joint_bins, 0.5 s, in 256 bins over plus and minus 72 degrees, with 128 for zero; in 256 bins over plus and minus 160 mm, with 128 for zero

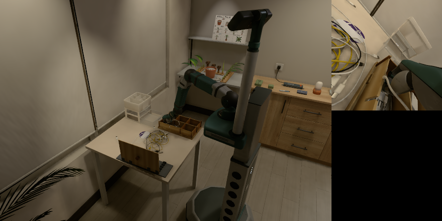R joints 13 73 93 -26 -12, 628 -123 25, 3 -14 -99, 100 -6 4, 0, tips 15 42 125, 24 46 124, 9 50 127. Torso joints 756. Base. Camera -329 1239 1151, 50 -70 -51, -82 -58 0

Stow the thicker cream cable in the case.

129 130 128 122 111 0 128 128 128 128 128 128 128 128 128 128 128 128 128
